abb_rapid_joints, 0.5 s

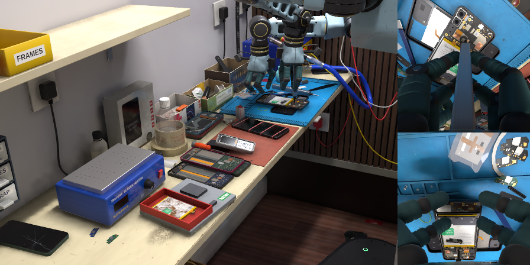R joints 47 0 -54 61 36 -92 121, 510 -11 31, 0 0 -100, 24 -97 0, 31, tips 19 -23 110, 19 24 110, -19 24 111, -19 -24 110. L joints 93 7 -118 96 -95 65 -130, 397 -17 78, 7 4 -100, -75 66 -3, 7, tips 19 13 131, 19 -10 131, -19 -5 130, -19 5 130. Torso joints 691. Base. Camera -528 1255 645, 66 -62 -42, -70 -71 -5
T_ROB_R: MoveAbsJ [46.6,0.2,-53.9,61.0,35.9,-92.3,120.8], vmax, fine, tool0;
T_ROB_R: g_MoveTo 30.6;
T_ROB_R: Set_thumb [18.6,-23.3,110.0];
T_ROB_R: Set_index [18.6,23.6,110.4];
T_ROB_R: Set_middle [-18.6,23.7,110.6];
T_ROB_R: Set_ring [-18.6,-23.6,110.5];
T_ROB_L: MoveAbsJ [92.6,6.6,-117.7,96.3,-95.2,65.0,-129.9], vmax, fine, tool0;
T_ROB_L: g_MoveTo 6.8;
T_ROB_L: Set_thumb [18.6,12.9,130.8];
T_ROB_L: Set_index [18.6,-10.1,130.9];
T_ROB_L: Set_middle [-18.6,-5.0,129.7];
T_ROB_L: Set_ring [-18.6,5.2,129.7];
Set_torso [691.0];
Set_base [0.0,0.0,0.0];

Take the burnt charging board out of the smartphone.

T_ROB_R: MoveAbsJ [46.2,-0.5,-54.2,58.3,35.4,-89.9,119.9], vmax, fine, tool0;
T_ROB_R: g_MoveTo 12.3;
T_ROB_R: Set_thumb [18.6,-16.7,107.1];
T_ROB_R: Set_index [18.6,15.4,105.7];
T_ROB_R: Set_middle [-18.6,15.2,105.9];
T_ROB_R: Set_ring [-18.6,-15.4,105.8];
T_ROB_L: MoveAbsJ [92.0,6.3,-118.1,95.6,-95.5,64.6,-130.0], vmax, fine, tool0;
T_ROB_L: g_MoveTo 0.0;
T_ROB_L: Set_thumb [17.9,-2.0,124.8];
T_ROB_L: Set_index [16.6,13.9,117.9];
T_ROB_L: Set_middle [-18.6,15.1,117.3];
T_ROB_L: Set_ring [-18.6,-14.6,117.3];
Set_base [-0.1,-0.1,0.0];
